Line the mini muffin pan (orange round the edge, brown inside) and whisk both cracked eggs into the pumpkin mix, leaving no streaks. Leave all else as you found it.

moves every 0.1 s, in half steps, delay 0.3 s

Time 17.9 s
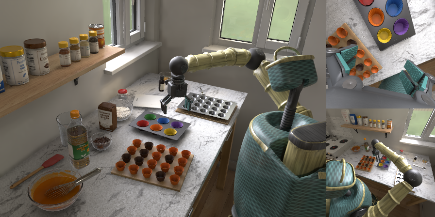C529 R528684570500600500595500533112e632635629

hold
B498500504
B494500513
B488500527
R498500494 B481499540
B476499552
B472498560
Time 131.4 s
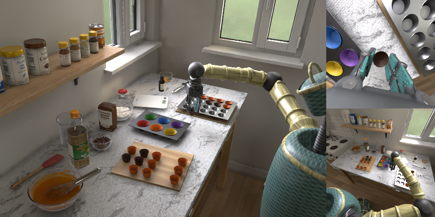C529 R557709623500600499598500522038e670675647

R544498623e540512502
R542498621e531510502
R539500616
R530512589
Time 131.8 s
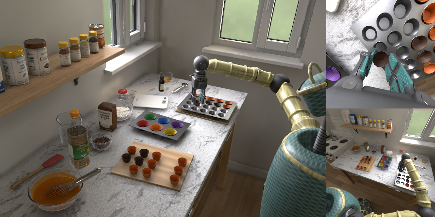C529 R565709647501600499597500523038e682678649

R521522559
R508518529
R501510508
R497504499
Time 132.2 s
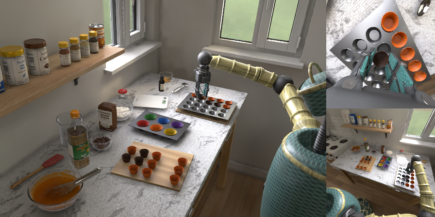C529 R574710672501600499597500522038e688680649

R498502496
hold
R499500498
hold
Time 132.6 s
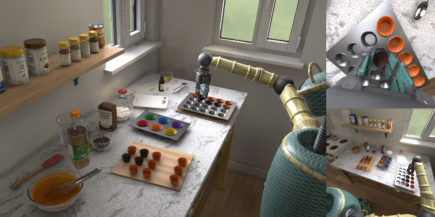C529 R575713676501600500597499523038e689681649

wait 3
R498498496
hold
hold
R499498498
hold
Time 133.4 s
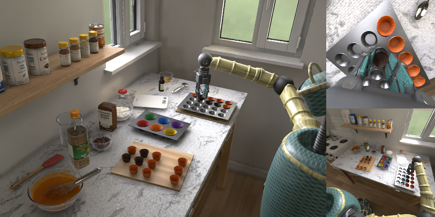C529 R575713675501600500597499523038e689681649

R499500498
R499514498
R499526498
R500524500
R500514500500500500514
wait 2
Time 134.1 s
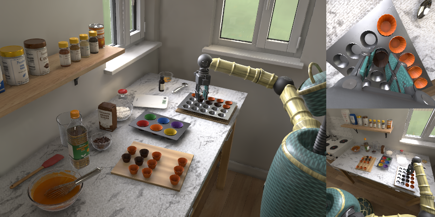C529 R575716675501600500597499523038e689682649

hold
R498494496
R497478488
R493462473501498502500
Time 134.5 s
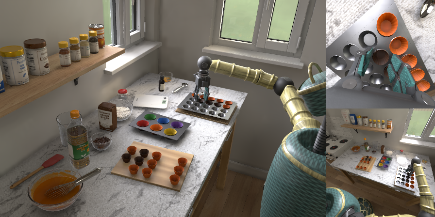C529 R575718675501600500597499523052e690683649

R483468435
R474486400e485494500
R469496383e478498501
R467498377e474496500
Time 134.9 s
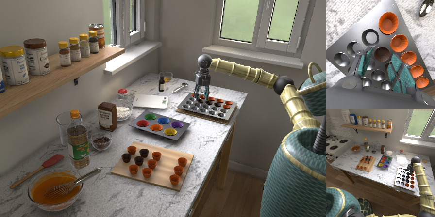C529 R574714673500600500597500523052e689681649

R468500376e467492499
R468500376e464488498
R466500375497498499500e460488498
R466500375e448488496
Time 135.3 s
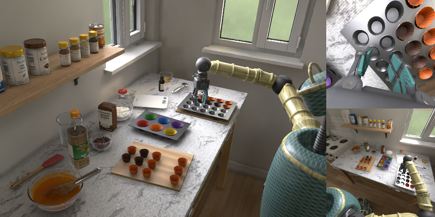C529 R569712652500600501597500523052e686680649

R467500377e446488495
R468500376
R468500376
R466500375498498501500
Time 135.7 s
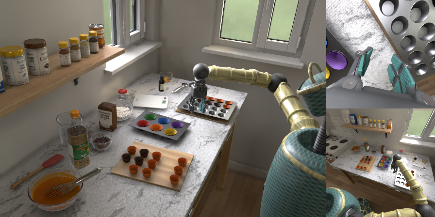C529 R561712622500600501597500524052e677677648

R467500377e426484484
R468502376e420486480
R468502376e417480475
R467500377e412478468
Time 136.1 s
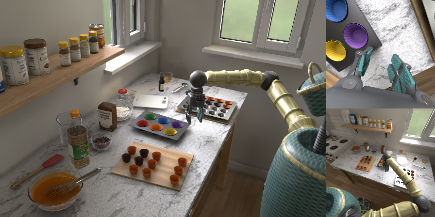C529 R555712596500600501597500525052e663672646

R466498375e409482465
R467500377498498501500
R469500378
R469500378
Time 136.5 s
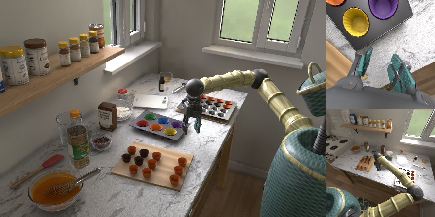C529 R549712573500600501597500525052e644668640

R467500379e407480442
R468502385e411486440
R476512408e431494451
R485518439e453502468
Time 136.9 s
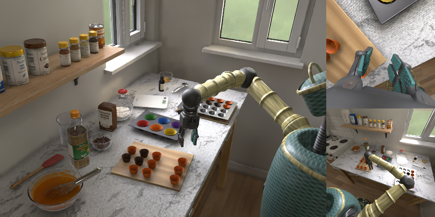C529 R542712543500600500597500526052e624662629

R492518471
R497512493
R500506500
R500502500
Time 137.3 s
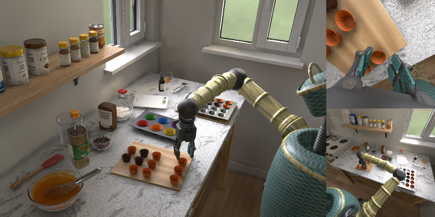C529 R537714522500600501597500526052e609660618

hold
hold
hold
hold
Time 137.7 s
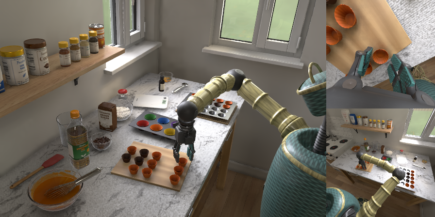C529 R536716521500600500597500526052e608661618

R500500500
R501502502
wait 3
R499512498
R499526498
R499524498
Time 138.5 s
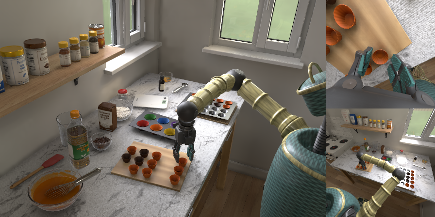C529 R536717522500600500597500526052e608661618

R502514499
hold
hold
R499500498500498500485
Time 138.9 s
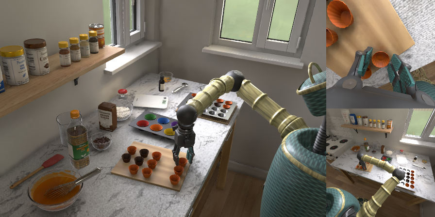C529 R536721521500600500597500526052e607663619

hold
hold
hold
hold
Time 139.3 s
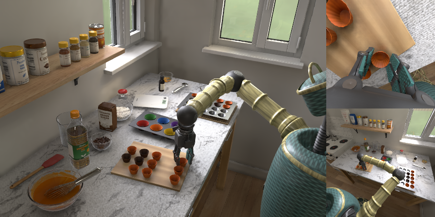C529 R536721521500600500596500526042e607664619

hold
R500472500
R501446506
R508440538500502500500
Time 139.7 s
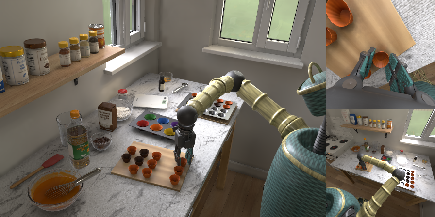C529 R536721521500600500596500527038e607664619

R514450577
R519470609500504500500e577506552
R521490624e584524559
R521500630502504499500e587526556
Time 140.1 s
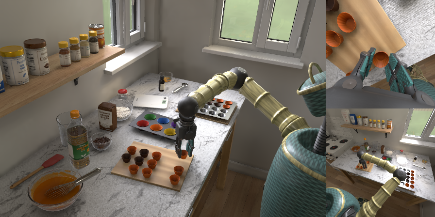C529 R537712524500600500597500526038e611659620

R522500632502504499500e589524551
R523500629e587524545
R523500629502504499500e585524540
R521500630
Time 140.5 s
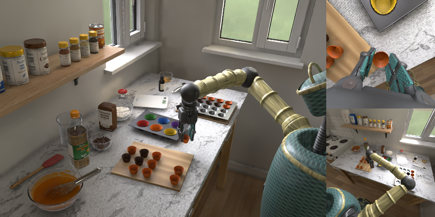C529 R541709554500600500597500523038e629663632

R521500630502504499500
R523500629502504499500
R521500630e568522521
R521500630500504500500e560526518
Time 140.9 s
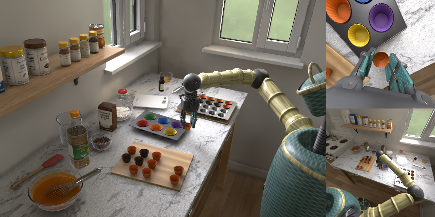C529 R546708583500600500598500521038e648668641

R521500630
R521500630503504501500
R521498628
R521498630502504499500
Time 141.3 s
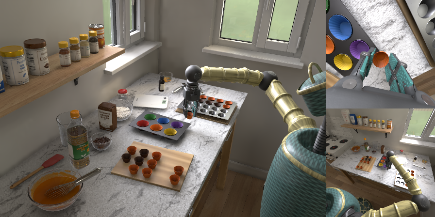C529 R551709612500600499598500518038e663673646

R521500630502504499500e524514505
R521500630e519516505
R519500631503504501500
R521498628
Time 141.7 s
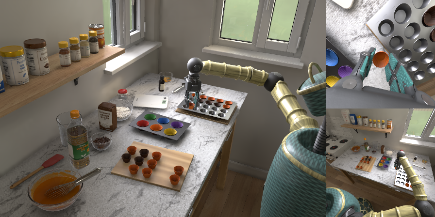C529 R556708641500600499599500515038e673675648

R520500622503504501500
R513510597
R508520564504502498500
R503518532
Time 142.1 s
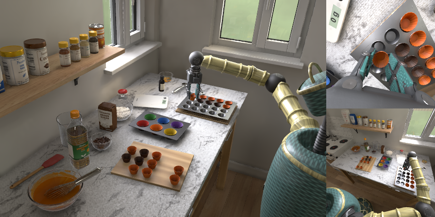C529 R560709666500600499599500513038e676677648

R497512508
hold
R498502496
hold
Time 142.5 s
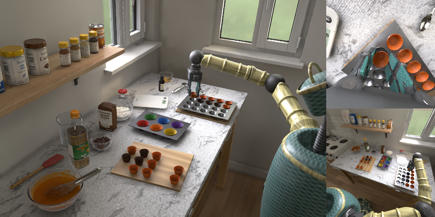C529 R562712682500600500599500512038e676678648

hold
hold
hold
hold
R498498496
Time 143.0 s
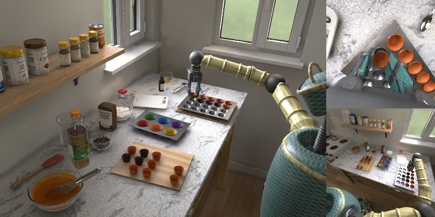C529 R562713681500600500599500512038e676679648

hold
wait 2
R499516498
R497530499
R497526499e503520503
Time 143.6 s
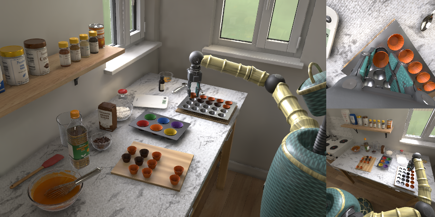C529 R562713681500600500599500512038e676678648

R499512498500500500514e501514502
hold
hold
hold
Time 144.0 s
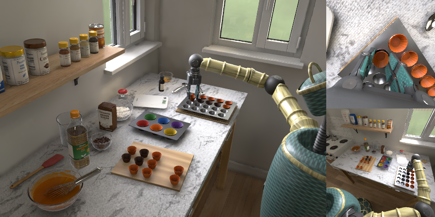C529 R562718681500600500599500512038e676681649

R499496498
R495478489500502500500
R490462472500504500500
R477468436500506500500
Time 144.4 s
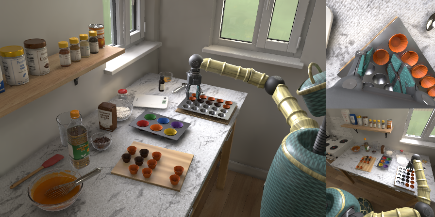C529 R562718681500600500599500512052e676681649

R462484403500508500500
R455496385500510500500
R455500380500510500500e472496497
R454500378498508501500e463496496
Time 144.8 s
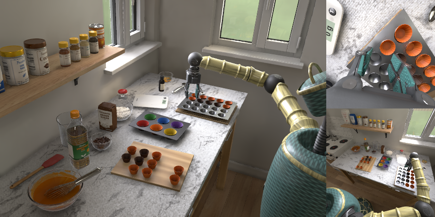C529 R558712671500600500600500508052e675679648

R454500378498508501500e458492494
R454500378498510501500e450490491
R455500380497510499500e450490489
R455500380497508499500e442486486
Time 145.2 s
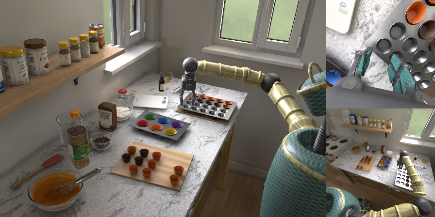C529 R549712645500600501600500501052e668677647

R455500380498508501500e436488484
R455500380498510501500
R455500380498510501500
R453500381500508500500
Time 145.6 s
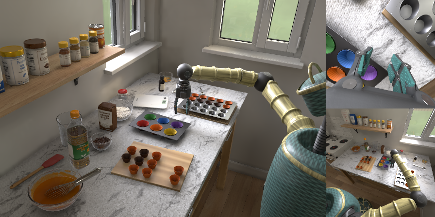C529 R540712623500600500600500495052e657674645

R455500380500508500500e424486470
R455498380498510501500e422488466
R455498380498510501500e422484462
R453498381498508501500e418488457
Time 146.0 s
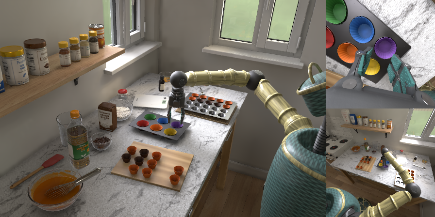C529 R529712593500600501599500487052e642670640

R455500380498508501500
R456502382498508501500
R456500382500508500500
R455498380500508500500
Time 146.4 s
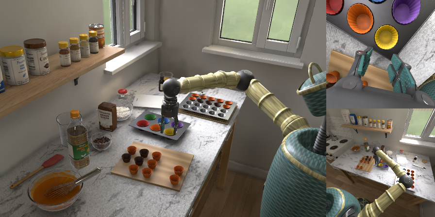C529 R520712567500600500598500480052e624667631

R456500382498510501500e421490434
R456500384498510501500e425496432
R457502390499508503500e428496429
R466510410499506503500
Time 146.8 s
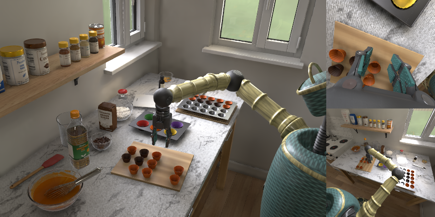C529 R510712541500600500597500474052e606662617

R478520438498504501500
R490520472
R497512493
R501504502
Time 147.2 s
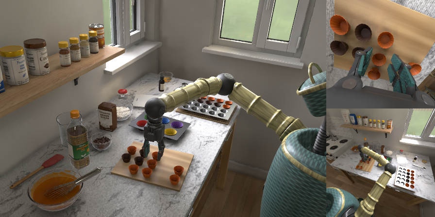C529 R502714519500600500595500468052e591661602

R501502502
hold
hold
hold
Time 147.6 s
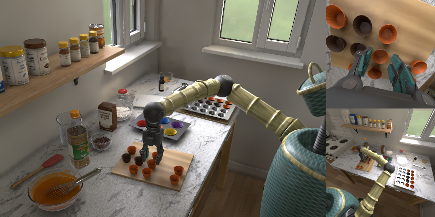C529 R501716517500600499595500468052e589663600

hold
hold
R501500502
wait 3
R501508497502502499500
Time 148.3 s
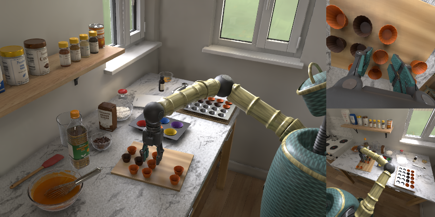C529 R501716517500600499595500468052e589663600

R500516496
R498518496502500499500
R500514500
R502512499
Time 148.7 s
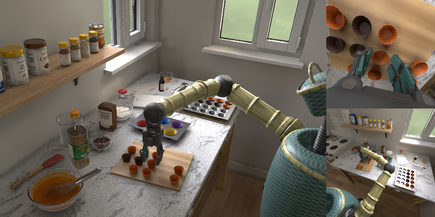C529 R501718517500600500594500467052e589663600

R502510499
hold
hold
R500500500500500500485
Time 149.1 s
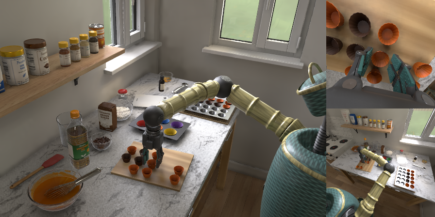C529 R501721517500600501595500467052e588664600

hold
hold
hold
hold
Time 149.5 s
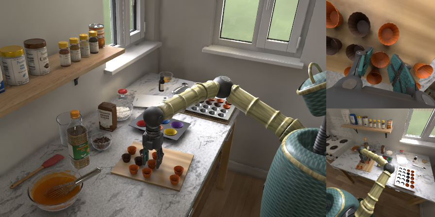C529 R501721517500600501595500467046e588664600

hold
hold
R500474500
R503448503
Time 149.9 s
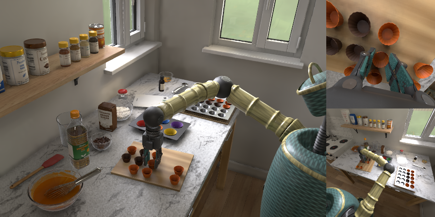C529 R501721517500600501595500467038e588664600

R513436520
R528440545
R551466574500498500500
R572492591e581508583
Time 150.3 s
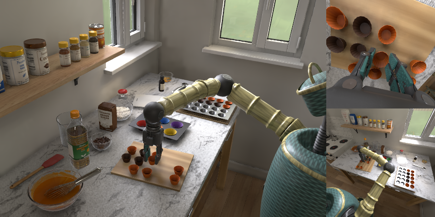C529 R502714517500600501595500467038e589662600

R582504600500498500500e589516586
R583506601e597514582
R584502599499498498500e601516576
R584500599501496497500e604516570
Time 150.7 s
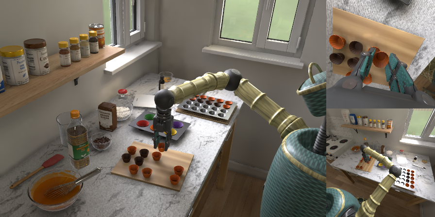C529 R512708531500600501595501468038e601659611

R583500601e608516564
R585500601502498499500e612516558
R584500599e614520553
R584500599499498498500
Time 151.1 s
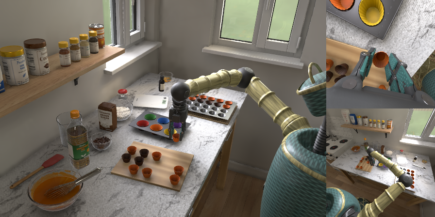C529 R532709556499600501596501470038e623662629

R584500599
R584500599501498497500
R585500601502496499500e613526525
R585500601e616534522
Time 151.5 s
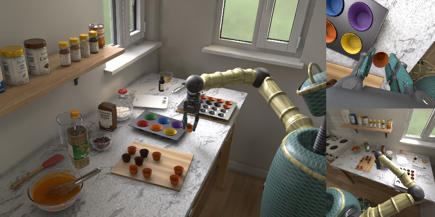C529 R550709578499600500596501472038e648666641

R583500601e613532514
R582500600501498497500e608528508
R584500599e606528502
R584500599501498497500e604532499
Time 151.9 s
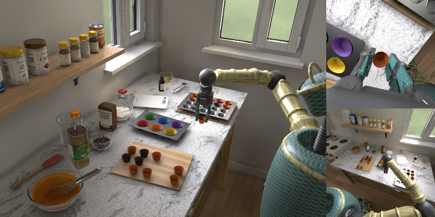C529 R568709600499600500596501473038e674672647

R584498599502496499500
R584498599
R585492596
R580492590499498498500
